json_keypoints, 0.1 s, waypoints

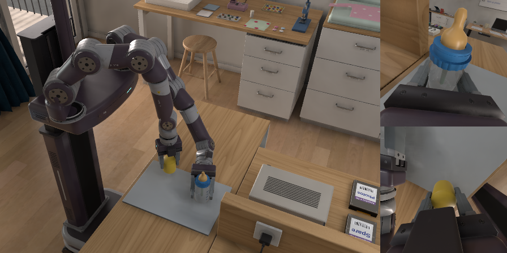R 383 -32 79, 0 1 -100, -73 -68 -1, 53. L 558 -106 50, 33 -91 -26, -94 -34 0, 60. Base. Camera 890 -1004 1173, -31 71 -64, 91 41 2
{"right": {"points": [382.2, -33.0, 199.2, 409.2, -7.2, 79.4, 355.8, -56.9, 78.9]}, "left": {"points": [518.3, 3.2, 81.3, 519.7, -119.5, 50.3, 595.3, -92.2, 50.2]}, "base": [0.0, 0.0, 0.000]}

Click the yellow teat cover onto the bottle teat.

{"right": {"points": [501.7, -73.2, 299.5, 501.7, -40.7, 179.5, 501.4, -105.4, 179.5]}, "left": {"points": [518.3, 2.8, 82.1, 523.9, -118.1, 50.6, 590.3, -94.7, 51.1]}, "base": [0.6, 0.7, 0.000]}
